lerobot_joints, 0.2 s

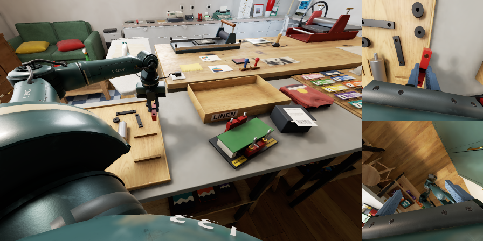R joints 128 83 -103 122 -72 109 -80, 318 -362 1094, -2 0 -100, -85 -53 2, 110. L joints 62 81 -66 93 -95 87 59, 411 493 919, 0 1 -100, 73 -68 -1, 18. Torso joints 394. Base. Head 41 42. Camera 92 55 1328, 56 49 -67, 66 -75 0
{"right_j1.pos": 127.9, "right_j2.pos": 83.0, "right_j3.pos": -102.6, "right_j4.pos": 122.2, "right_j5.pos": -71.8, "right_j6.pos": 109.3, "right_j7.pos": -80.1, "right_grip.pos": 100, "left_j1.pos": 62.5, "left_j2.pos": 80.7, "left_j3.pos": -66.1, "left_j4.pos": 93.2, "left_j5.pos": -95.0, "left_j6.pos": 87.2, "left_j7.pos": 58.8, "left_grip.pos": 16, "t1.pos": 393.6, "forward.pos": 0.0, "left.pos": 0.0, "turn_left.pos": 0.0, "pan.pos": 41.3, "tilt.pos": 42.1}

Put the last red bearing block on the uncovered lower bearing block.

{"right_j1.pos": 127.9, "right_j2.pos": 83.0, "right_j3.pos": -102.7, "right_j4.pos": 122.1, "right_j5.pos": -71.9, "right_j6.pos": 109.3, "right_j7.pos": -80.2, "right_grip.pos": 100, "left_j1.pos": 66.3, "left_j2.pos": 77.4, "left_j3.pos": -63.4, "left_j4.pos": 95.6, "left_j5.pos": -94.8, "left_j6.pos": 94.5, "left_j7.pos": 58.9, "left_grip.pos": 10, "t1.pos": 393.6, "forward.pos": 0.0, "left.pos": 0.0, "turn_left.pos": 0.0, "pan.pos": 41.3, "tilt.pos": 42.1}
